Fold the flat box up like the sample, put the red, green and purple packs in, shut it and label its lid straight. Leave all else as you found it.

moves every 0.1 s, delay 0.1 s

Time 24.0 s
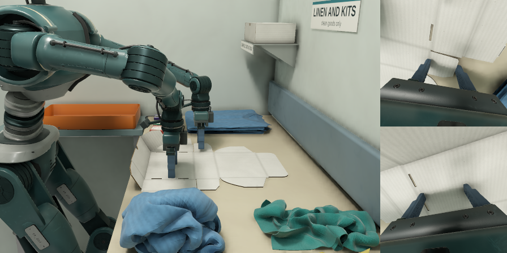C517 R486611511500600500503500600094e476524444 L509608563501600494497506600061e458539619

L500490492
hold
L500500496
L500505503500500501500
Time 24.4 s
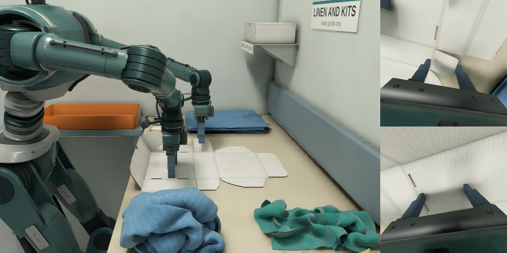C517 R486611511501600500503500600094e476524444 L509604562501600491496509600061e457537620

L500510509501500501500
L500511509502500500500
L500510506502500500500
L501506502
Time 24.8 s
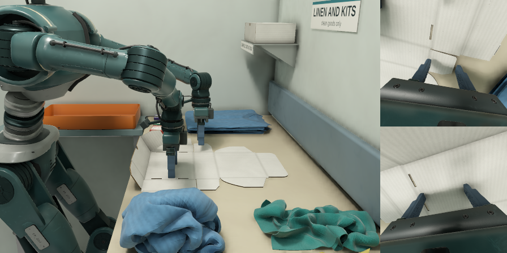C517 R486611511501600500503500600094e476524444 L509607565500600493497507600060e457538621

L501503501501500500500
hold
hold
hold
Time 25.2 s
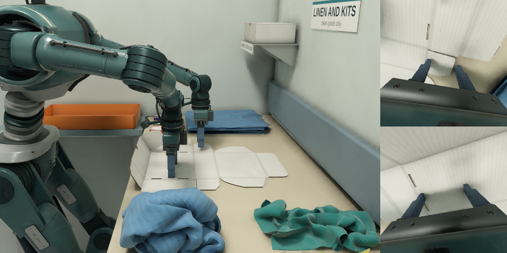C517 R486611511501600500503500600094e476524444 L509608565500600494497506600060e457539620

hold
hold
L502501500
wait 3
L500507498
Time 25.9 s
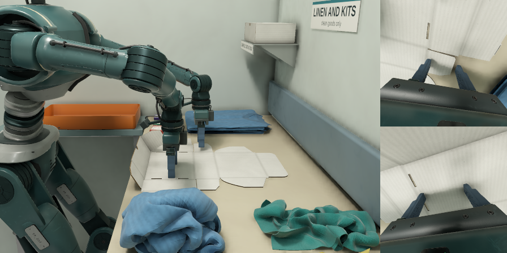C517 R486611511501600500503500600094e476524444 L509608565500600494497506600060e457539620

L501513496500501500500
L501511494
L501504493e504499495
L500498493499500500500
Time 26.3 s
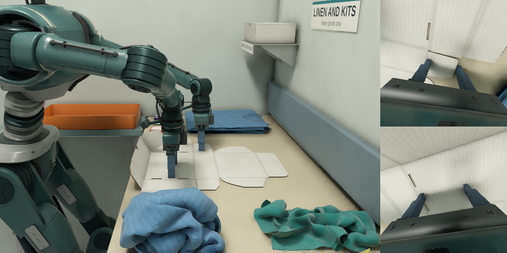C517 R486611511501600500503500600094e476524444 L509611564500600495497505600061e457540619

L500492494498500500500
L500485493496500500500
L500483492494500500500
L500486492492500500500
